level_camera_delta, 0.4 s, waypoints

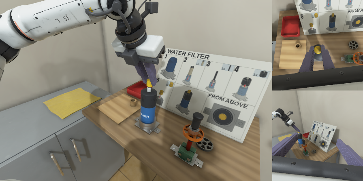R 392 14 -65, -22 14 96, 96 20 19, 128. L 47 183 395, 31 85 43, 82 0 -58, 22. Base. Head 35 30. Camera 395, 0 49 87, 100 0 0

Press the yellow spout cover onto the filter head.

L498511500500500500478 B500500500
